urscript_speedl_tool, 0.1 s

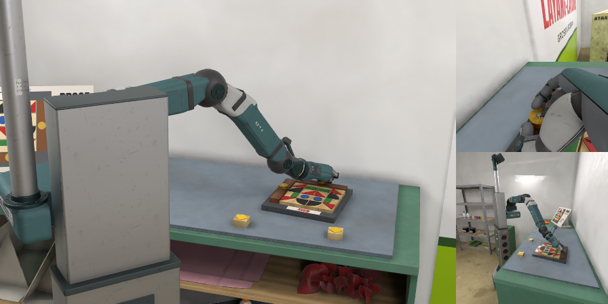R 307 767 1939, 15 61 78, 98 -2 -18, 14, tips 17 26 107, 18 67 108, 6 44 70. Base. Camera 821, 1 33 94, 100 -2 0

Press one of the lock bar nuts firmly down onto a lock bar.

speedl(in_tool([0.000, 0.000, 0.000, 0.00, 0.00, 0.00]), a=5)
rq_move(194)
set_thumb([0.000, 0.000, 0.000])
set_index([0.000, 0.000, 0.000])
set_middle([0.000, 0.001, 0.013])
set_base([-0.002, 0.000, -0.01])
